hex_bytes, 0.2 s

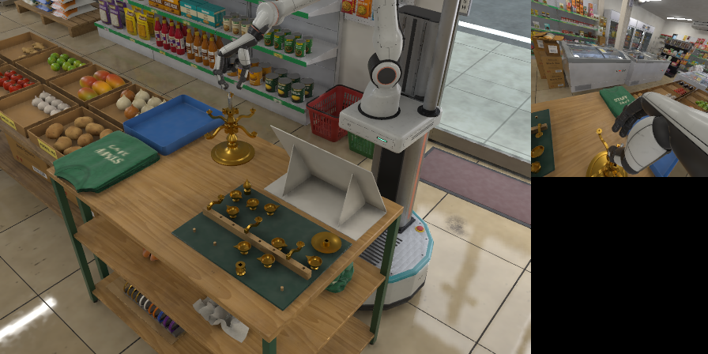R -134 893 1747, -4 93 -36, -100 -3 5, 29, tips 21 42 176, 34 91 178, 9 92 178, -14 57 94, -30 56 85. Base. Camera 2041, -1 61 79, 100 1 0

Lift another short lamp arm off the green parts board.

94278A9047CB7DB890C9E800800800800800800800800800800800800800800800800800800
